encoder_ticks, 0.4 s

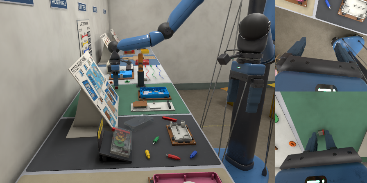R joints 22 34 47 0 -81 -1, 584 -415 836, 0 0 -100, 35 94 0, 28. L joints 25 15 102 0 -110 135, 494 404 972, 11 5 -99, -34 -94 -8, 94. Torso joints 760. Base. Camera 1050 813 1227, -42 -85 -32, -89 45 -2
2294,2435,2584,2049,1124,2034,28,2327,2215,3212,2049,796,3586,94,760,0,0,2048

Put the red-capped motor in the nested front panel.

2291,2444,2537,2047,1164,2035,28,2327,2215,3211,2049,796,3586,94,760,0,0,2048
